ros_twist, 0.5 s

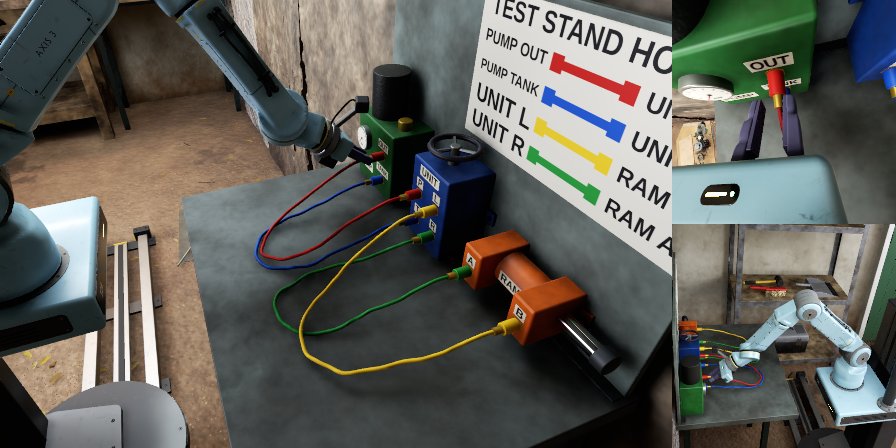R 703 -5 105, 81 0 -59, 0 -100 0, 22. Base. Camera 372 -734 551, 27 75 -60, 93 -36 -2

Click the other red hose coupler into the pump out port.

twist: {linear: {x: -0.117, y: -0.004, z: 0.111}, angular: {x: 0.00, y: 0.00, z: 0.00}}
gripper: {position: 0.048}
cmd_vel: {linear: {x: 0.000, y: 0.000}, angular: {z: 0.000}}
